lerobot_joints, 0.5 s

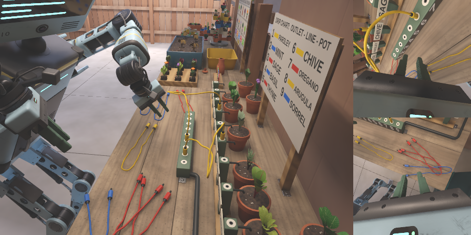R joints 126 84 -57 128 108 -92 14, 402 -344 1066, 39 25 -89, 55 -83 1, 27. L joints 150 7 -116 98 86 -83 22, 555 55 937, 46 31 -83, -76 -34 -55, 24. Torso joints 340. Base. Camera 691 -724 1370, -9 86 -50, 99 11 2
{"right_j1.pos": 126.3, "right_j2.pos": 84.1, "right_j3.pos": -56.9, "right_j4.pos": 127.6, "right_j5.pos": 107.6, "right_j6.pos": -92.5, "right_j7.pos": 14.3, "right_grip.pos": 25, "left_j1.pos": 150.0, "left_j2.pos": 7.2, "left_j3.pos": -115.8, "left_j4.pos": 97.8, "left_j5.pos": 86.2, "left_j6.pos": -82.7, "left_j7.pos": 22.4, "left_grip.pos": 22, "t1.pos": 339.6, "forward.pos": 0.0, "left.pos": 0.0, "turn_left.pos": 0.0}

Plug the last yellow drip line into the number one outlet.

{"right_j1.pos": 126.1, "right_j2.pos": 84.2, "right_j3.pos": -57.0, "right_j4.pos": 127.6, "right_j5.pos": 107.6, "right_j6.pos": -92.3, "right_j7.pos": 14.3, "right_grip.pos": 25, "left_j1.pos": 145.4, "left_j2.pos": 1.2, "left_j3.pos": -122.0, "left_j4.pos": 94.4, "left_j5.pos": 93.1, "left_j6.pos": -92.4, "left_j7.pos": -3.0, "left_grip.pos": 24, "t1.pos": 340.3, "forward.pos": 0.0, "left.pos": 0.2, "turn_left.pos": 0.0}
